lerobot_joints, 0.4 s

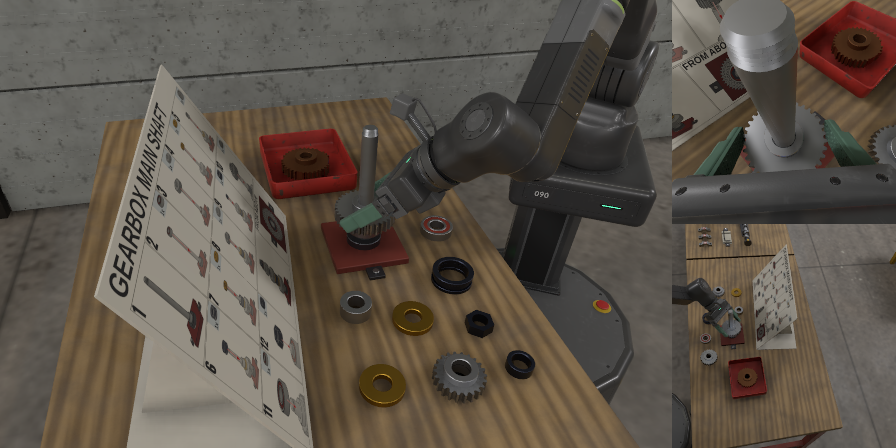R joints 18 45 93 -61 53 -56, 515 -347 77, -12 -70 -71, -99 16 0, 89. Torso joints 380. Base. Camera 1137 -200 537, -75 -23 -61, -31 95 2
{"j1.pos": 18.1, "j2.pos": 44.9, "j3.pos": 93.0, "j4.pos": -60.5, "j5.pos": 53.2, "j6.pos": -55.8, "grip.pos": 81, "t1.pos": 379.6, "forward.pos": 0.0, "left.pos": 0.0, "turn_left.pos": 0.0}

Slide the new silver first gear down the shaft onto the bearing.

{"j1.pos": 18.2, "j2.pos": 45.9, "j3.pos": 93.3, "j4.pos": -61.4, "j5.pos": 52.6, "j6.pos": -54.5, "grip.pos": 97, "t1.pos": 379.8, "forward.pos": 0.0, "left.pos": 0.0, "turn_left.pos": 0.0}
